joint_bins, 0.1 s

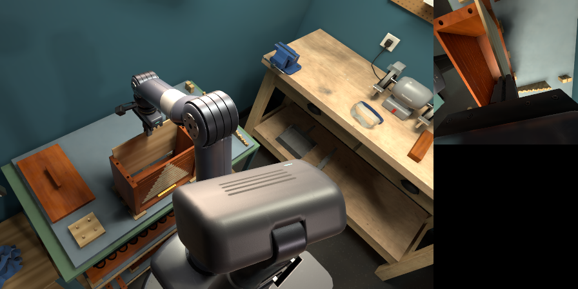R joints 7 27 86 -1 67 -97, 495 -55 309, 0 -1 -100, 100 0 0, 5. Torso joints 580. Base. Camera -57 300 1146, 35 -50 -79, -66 -73 17

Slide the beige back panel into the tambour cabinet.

128 132 132 128 120 128 0 128 128 128 128
